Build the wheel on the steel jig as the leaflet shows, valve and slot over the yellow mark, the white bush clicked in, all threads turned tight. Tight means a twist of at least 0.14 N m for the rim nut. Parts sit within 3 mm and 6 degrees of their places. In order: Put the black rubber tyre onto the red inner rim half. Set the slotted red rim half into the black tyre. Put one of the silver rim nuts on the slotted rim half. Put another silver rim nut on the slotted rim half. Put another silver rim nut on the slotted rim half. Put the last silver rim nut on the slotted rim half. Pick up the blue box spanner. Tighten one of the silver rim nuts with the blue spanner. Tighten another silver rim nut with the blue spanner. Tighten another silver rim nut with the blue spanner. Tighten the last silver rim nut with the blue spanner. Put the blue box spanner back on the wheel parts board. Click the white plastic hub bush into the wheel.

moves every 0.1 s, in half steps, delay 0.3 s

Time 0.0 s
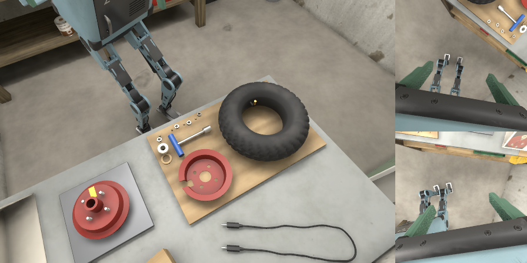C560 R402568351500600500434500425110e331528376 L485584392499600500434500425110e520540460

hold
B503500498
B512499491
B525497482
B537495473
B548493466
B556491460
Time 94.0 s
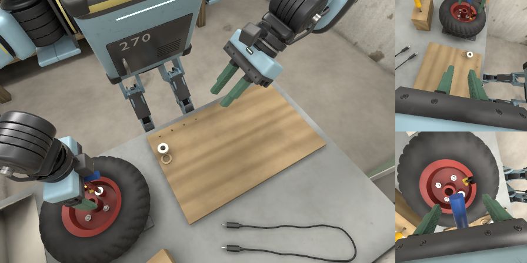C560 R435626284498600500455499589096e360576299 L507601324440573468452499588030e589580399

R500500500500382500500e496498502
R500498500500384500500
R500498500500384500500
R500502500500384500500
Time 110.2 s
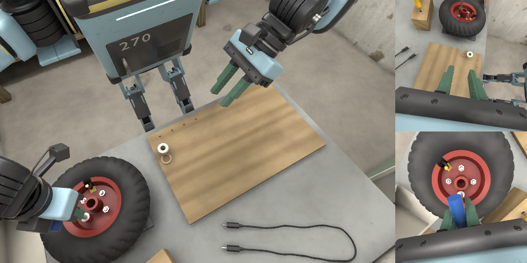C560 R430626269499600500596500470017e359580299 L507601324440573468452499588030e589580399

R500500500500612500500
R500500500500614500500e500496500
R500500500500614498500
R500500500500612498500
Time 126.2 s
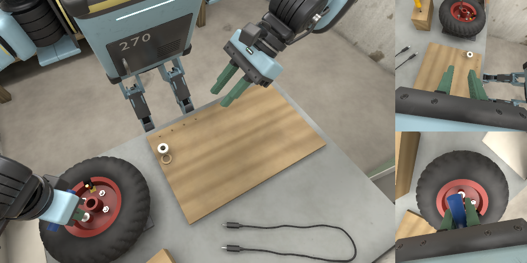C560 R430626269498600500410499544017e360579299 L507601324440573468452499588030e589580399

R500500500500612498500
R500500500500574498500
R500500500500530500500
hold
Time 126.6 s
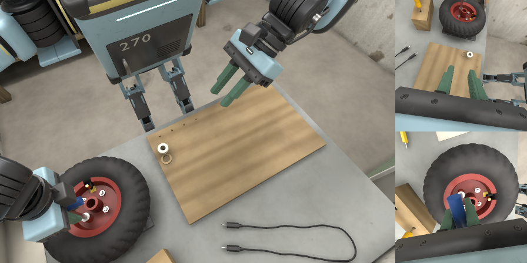C560 R430626269498600500474499597017e360579299 L507601324440573468452499588030e589580399

hold
R500500500500500498540
R500500500500500498540
R500500500500498500540
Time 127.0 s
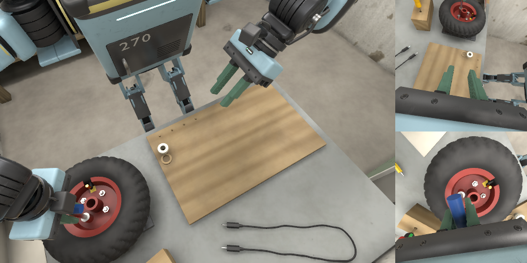C560 R430626269498600501497499600017e360579299 L507601324440573468452499588030e589580399

R502500500500498500527
R502500500500500500500
hold
R500500500500494500532
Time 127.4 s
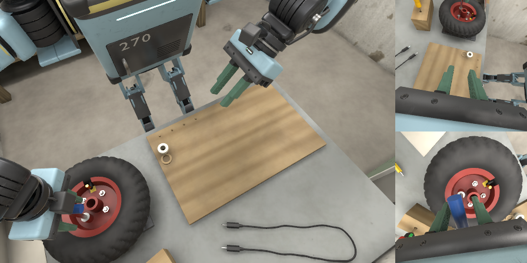C560 R430626269499600501497499600059e360579299 L507601324440573468452499588030e589580399

R500500500500456500500e500496500
R500500500500412500500
R500500500500390500500
R498502500500384500500e498498502
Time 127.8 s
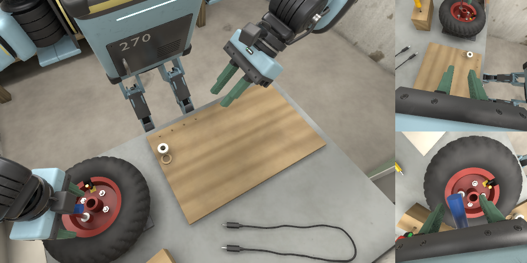C560 R430626269499600501491499600085e360578299 L507601324440573468452499588030e589581399

R498500500500384500500
R500498500498384500500
R500502500500384500500
R500500500500384500500e500498500
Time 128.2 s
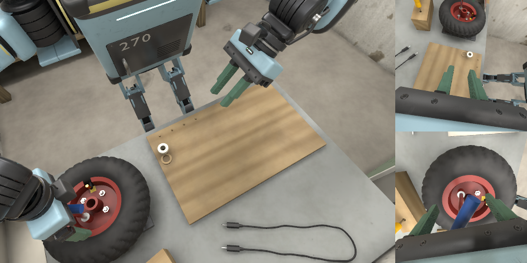C560 R430626269499600500422499563096e360578299 L507601324440573468452500588030e589580399

R500500500500382502500
R500498500498382500500
R500500500500384500500
R500502500500384500500e500498500
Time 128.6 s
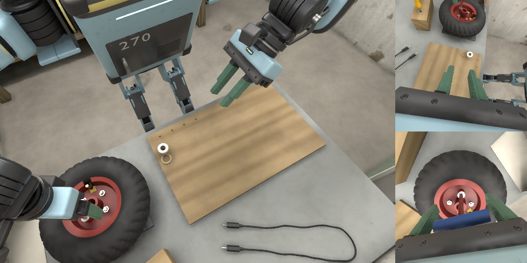C560 R430626269499600500402499482096e360579299 L507601324440573468452499588030e589580399

R502500500500384500500
R500498500498384500500
R500500500498382500500
R500502500500384500500e500498500
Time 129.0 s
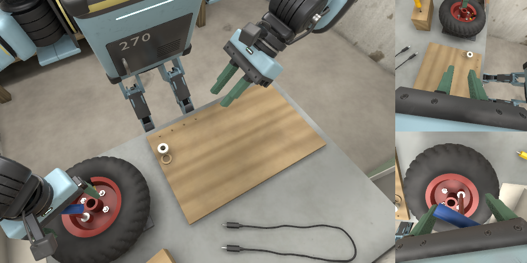C560 R430626269499600500450500413096e360579299 L507601324440573468452499588030e589580399

R500500500500384502500
R500498500498384500500
R500500500500384500500
R500500500500384500500e500498500
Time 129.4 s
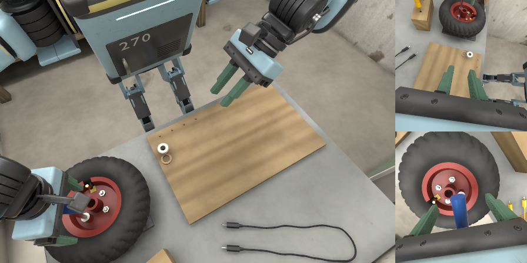C560 R430626269500600500534500406096e359579299 L507601324440573468452499588030e589580399

R500502500500384500500
R500500500498382500500
R500500500498382500500
R500500500500384500500e500496500
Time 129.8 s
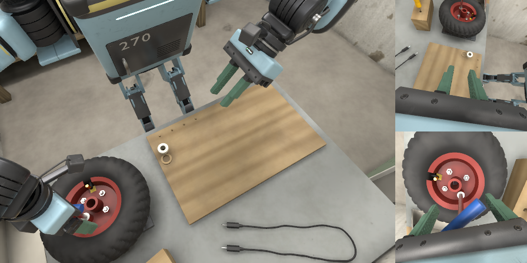C560 R430626269500600501593501464096e360580299 L507601324440573468452499588030e589580399

R500500500500384500500
R500498500500390500460
R500500500500426500460
R500502500500470500460
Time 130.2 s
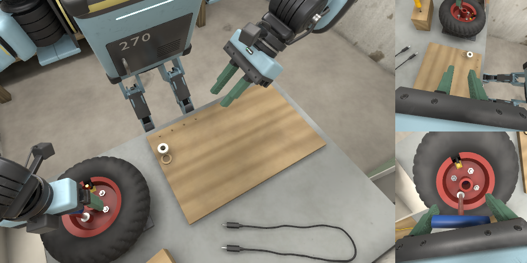C560 R430626269499600501588500548096e360580299 L507601324440573468452499588030e589580399

R500500500500496500460
R500500500500502500460
R500500500498500500460
R498500500500500500470
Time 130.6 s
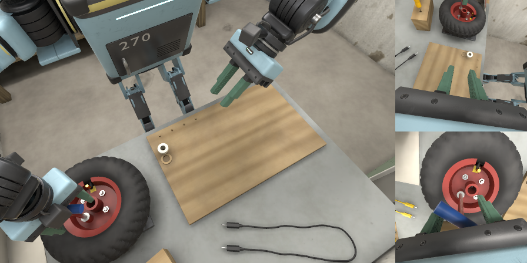C560 R430626269499600501559499581052e360580299 L507601324440573468452499588030e589580399

hold
R500500500500506500500
R500500500500544500500
R500500500500588500500e500494500
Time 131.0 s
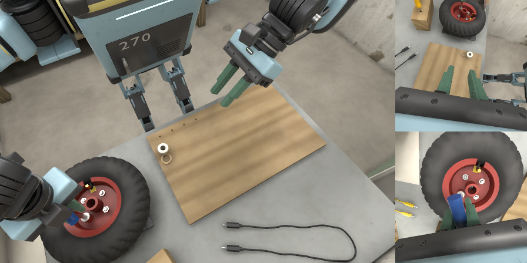C560 R430626269499600501559499581017e360580299 L507601324440573468452499588030e589580399

R500500500500610500500
R500500500500616500500
R500500500502616500500
R500500500502616500500e500496500
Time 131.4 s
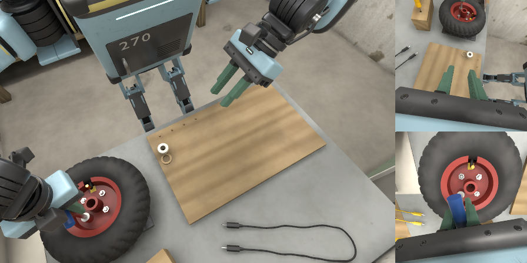C560 R430626269500600501587500549017e359580299 L507601324440573468452499588030e589580399

R500500502502616500500
R500500502500616500500
R502500502502616500500
R502500500502618500500e500494500
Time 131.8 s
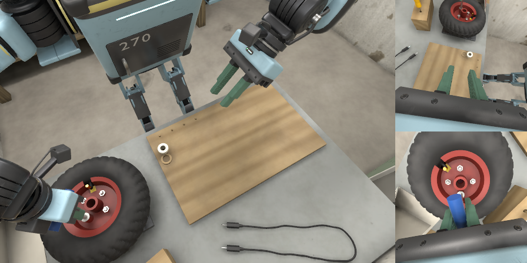C560 R430626269500600500594500465017e359580299 L507601324440573468452499588030e589580399

R500500500502618500500
R500500500500616500500
R500500500500616500500
R500500500500616500500e500496500
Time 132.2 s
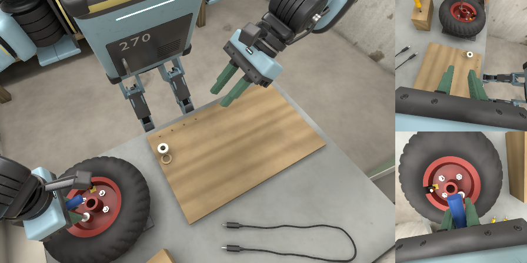C560 R430626269499600500534500406017e359579299 L507601324440573468452499588030e589580399

R500500500500618498500
R500500500500616498500
R500500500500616500500
R502500500502618500500e502494498
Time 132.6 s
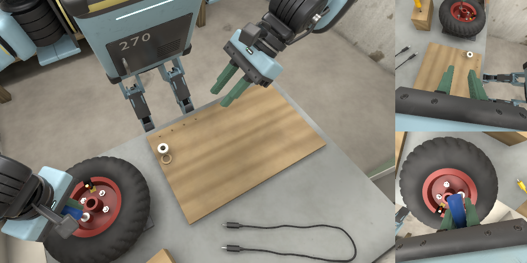C560 R430626269499600500451499413017e360579299 L507601324440573468452499588030e589580399

R500500500500618498500
R500500500500616498500
R500500500500616498500
R502500500500616500500e500496500
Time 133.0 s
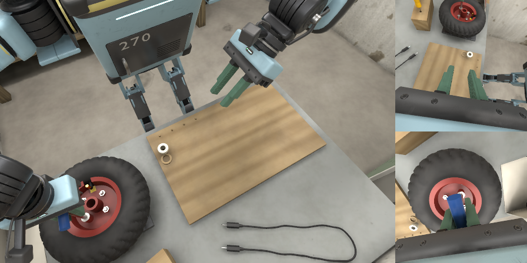C560 R430626269498600500402498481017e360579299 L507601324440573468452499588030e589581399

R502500500500618500500
R502500500500618500500
R500500500500616498500e498496502
R500500500500610498500
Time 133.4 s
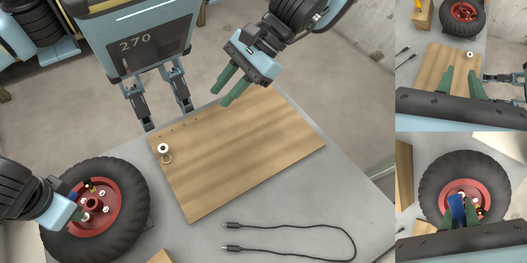C560 R430626269498600500422498562017e360578299 L507601324440573468452499588030e589580399

R500500500500574498500
R502500500500530500500
hold
hold
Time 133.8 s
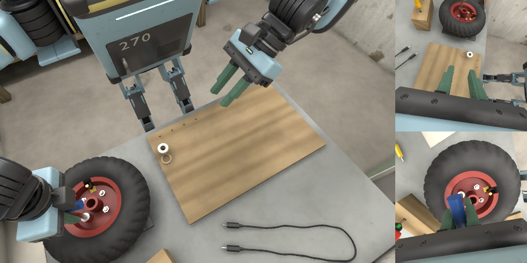C560 R430626269499600501491499600017e360578299 L507601325440573468452499588030e589580399

R500500500500498498540
R500500500500500498540
R500500500500500500540
R500500500500500500529
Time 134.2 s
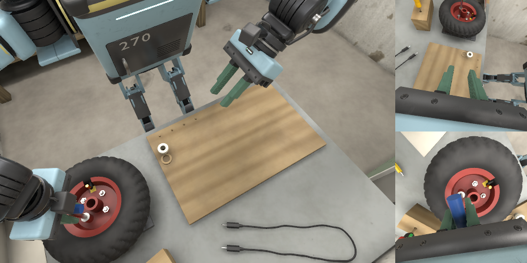C560 R430626269498600501497499600017e360578299 L507601324440573468452499588030e589580399

hold
hold
R500500502500494500532
R500500500500460500500
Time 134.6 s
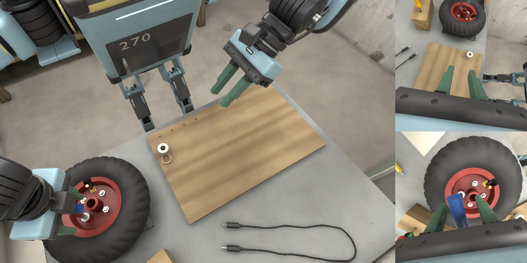C560 R430626269499600501497499600065e360578299 L507601324440573468452499588030e589580399

R500500500500420500500
R500500500500400500500e500498500
R500500500500396500500
R500500500500394500500
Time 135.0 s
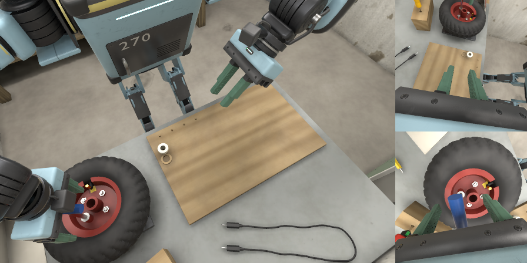C560 R430626269499600501477499597097e360579299 L507601325440573468452499588030e589580399

R500500500500394500500
R500500500498396500500e500498500
R500500500498394500500
R500500500500394500500
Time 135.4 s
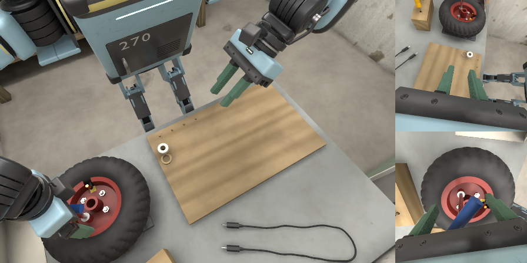C560 R430626269499600501415499553097e360579299 L507601325440573468452499588030e589580399

R500500500500394502500
R500500498500396502500e500496500
R500500500500396500500
R500500500500396500500
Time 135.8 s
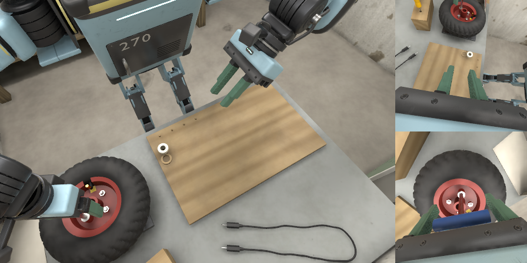C560 R430626269499600500402499478097e360579299 L507601325440573468452499588030e589580399

R500502500500394500500
R500500500500394500500e500498500
R500500500500400500500
R500498500498434500500
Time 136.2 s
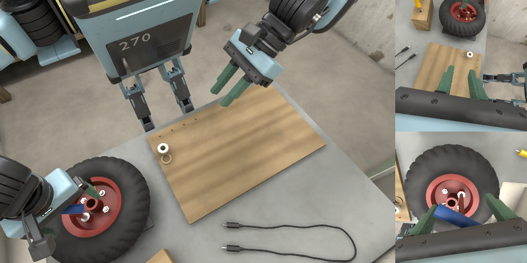C560 R430626269499600500446499416097e360580299 L507601325440573468452499588030e589580399

R500500500500474500500
hold
R500500500500500500460
R500500500500500500460
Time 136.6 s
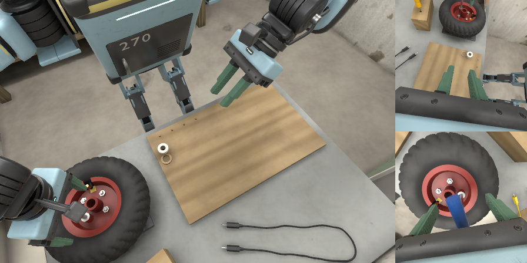C560 R430626269500600500502500400097e359579299 L507601325440573468452499588030e589580399

R500500500500500500460
R500500500500500500460
R500500500500500500460
R500500500500500500460
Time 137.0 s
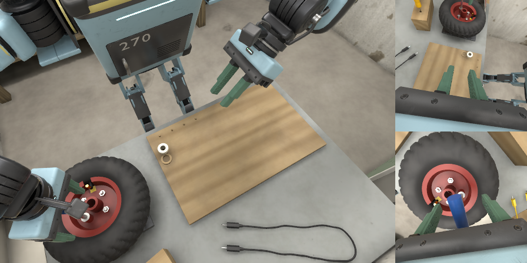C560 R430626269499600500503500400068e359579299 L507601325440573468452499588030e589580399

R500500500500500500468
hold
R500500500500504500500
R500500500500534500500
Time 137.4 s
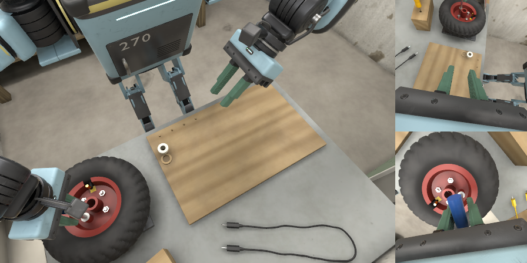C560 R430626269499600500503500400018e359579299 L507601324440573468452499588030e589580399

R500500500500568500500
R500500500500580500500
R500500500500578500500e500494500
R500500500500566500500
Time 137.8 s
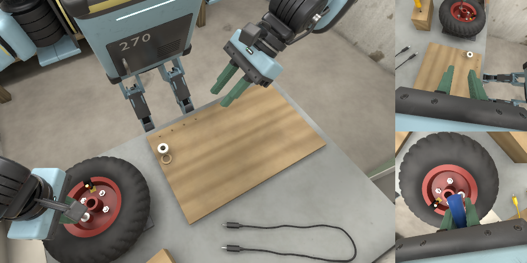C560 R430626269499600500486500401017e359580299 L507601324440573468452499588030e589580399

R500500500500554500500
R500500500500534500500
hold
R500500500500506500500
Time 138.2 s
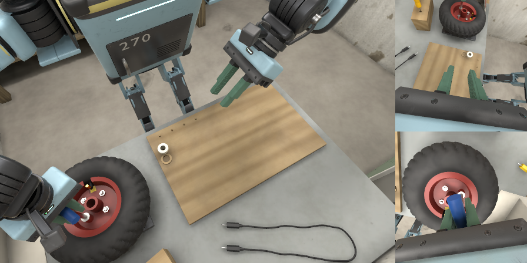C560 R430626269499600500439499421017e360579299 L507601324440573468452499588030e589580399

hold
R500500500500502500500
R500500500500488500500
R500500500500472500500
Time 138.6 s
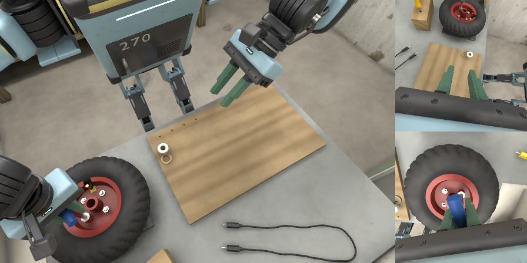C560 R430626269499600500432499426017e360579299 L507601324440573468452499588030e589580399

R500500500500474500500
hold
R500496500
R500490500
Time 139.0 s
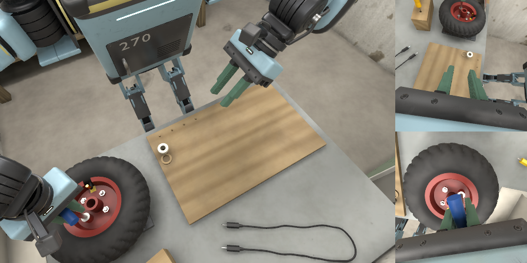C560 R430626269499600500443499418017e360579299 L507601324440573468452499588030e589580399

R500478500
R500468500500498500500
R500458500500478500500
R500456502500452500500e504484498
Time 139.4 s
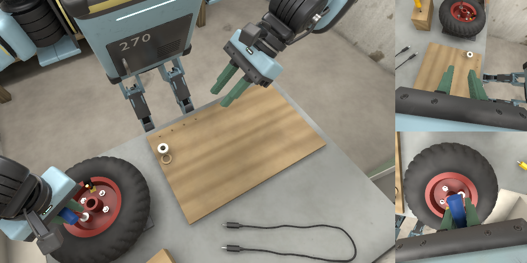C560 R430624269499600500444499417017e360579299 L507601324440573468452499588030e589580399

R497472506500426500500e496486503
R494488513500406502500e491496505
R489498521500398502500e485502508
R485500528500396500500e480504512
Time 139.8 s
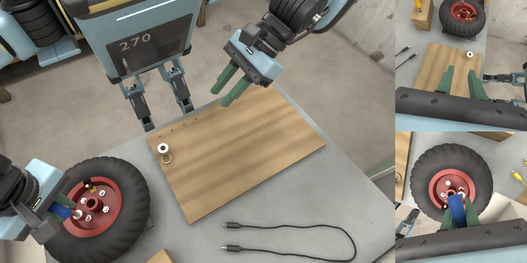C560 R430616269500600500473500404017e360576299 L507601325440573468452499588030e589580399

R484498530500394500500e478500514
R484500530500394500500
R489500525500394500500
R492500517500394500500
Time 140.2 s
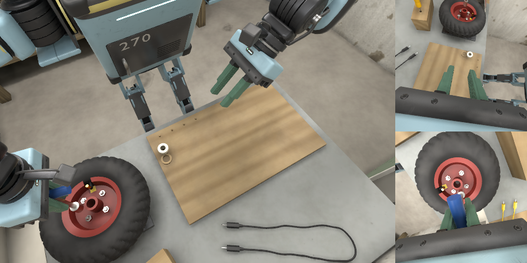C560 R427616275499600500548500412017e356576301 L507601324440573468452499588030e589580399

R497510510500394500500
R498522504500398500500e496504503
R500528500500418500500
R500526500500444500500
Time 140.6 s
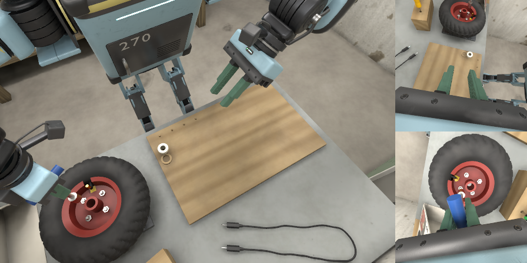C560 R425616279500600500596501472017e354578303 L507601324440573468452499588030e589580399

R500518500500472500500
hold
R500500500500498500500
hold
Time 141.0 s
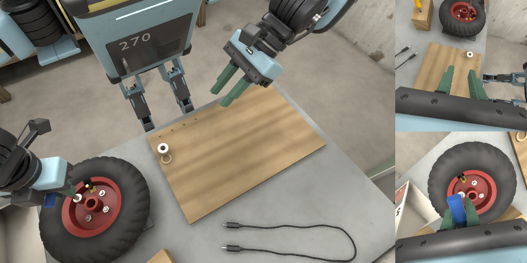C560 R425622279499600501599501516017e353579303 L507601324440573468452499588030e589580399

hold
R500502500500502500500
R500504502
R500504502500502500500
R500504500
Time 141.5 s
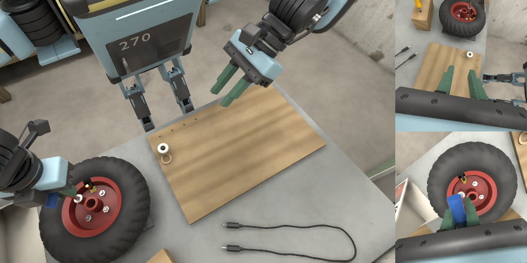C560 R425622279499600501599501517017e353579303 L507601324440573468452499588030e589580399

R500504500
R500504500
R500506500
R500506500
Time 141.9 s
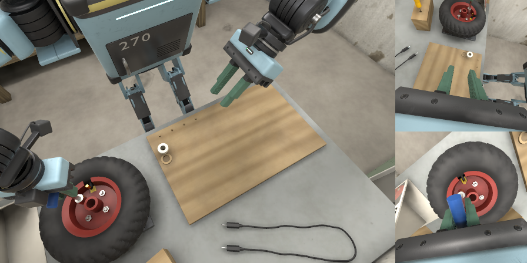C560 R425623279499600501599501516017e353580303 L507601324440573468452499588030e589580399

R500506500
R500506500
hold
hold
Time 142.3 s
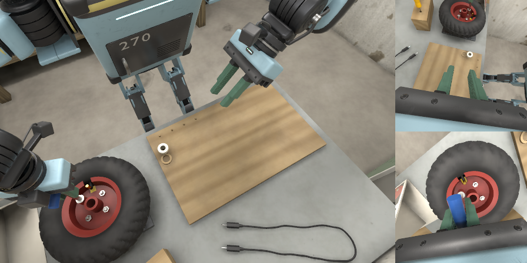C560 R425624279499600501599501516017e353580303 L507601324440573468452499588030e589580399

hold
R500500500
R500504500500508500500
R500504500500548500500
R500502500502592500500
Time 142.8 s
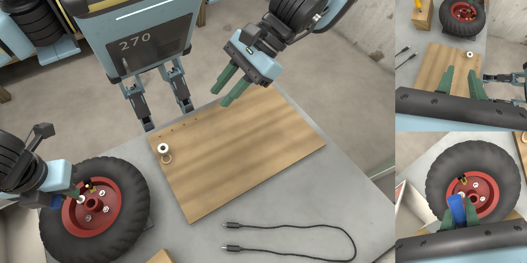C560 R425625279499600501599501516017e353580303 L507601324440573468452499588030e589580399

R500500500500614500500e500496500
R500500500500616500500
R500500500500616500500
R500500500500618500500
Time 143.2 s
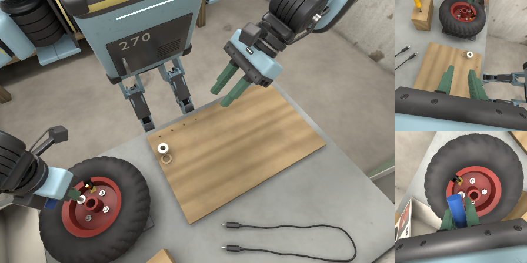C560 R425626279500600501592501460017e353580303 L507601324440573468452499588030e589580399

R500500500500618500500e500498500
R500500498500616500500
R498500500500616500500
R498500500500618500500e498494502
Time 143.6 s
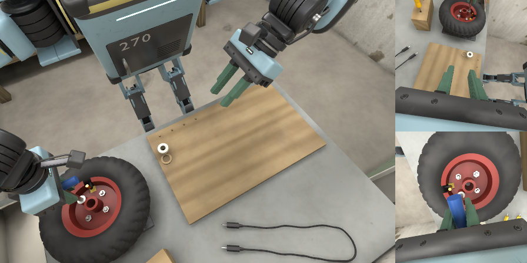C560 R425626279500600500529500404017e352580303 L507601324440573468452499588030e589581399

R498500500500618500500
R498500500502618500500
R500500500502616500500
R500500500500616500500e502496498
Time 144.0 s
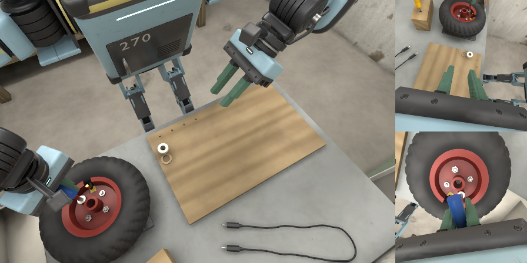C560 R425626279500600499446499416017e352580304 L507601324440573468452500588030e589580399

R500500500500618500500
R498500500500618500500
R498500500500618500500
R500500500500616500500e502498498
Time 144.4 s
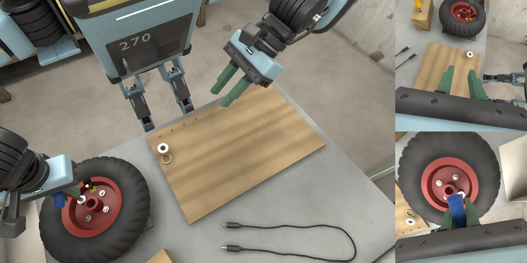C560 R425626279499600499401499486017e353579303 L507601325440573468452499588030e589580399

R500500500500616500500
R500500500500618500500
R500500500500618500500e500496500
R500500500500608500500
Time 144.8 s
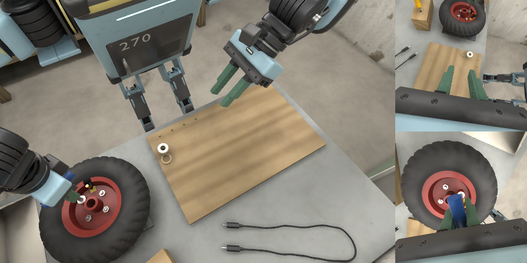C560 R425626279498600500426499567017e353580303 L507601325440573468452499588030e589581399

R500500500500568500500
R500500500500526500500
hold
hold
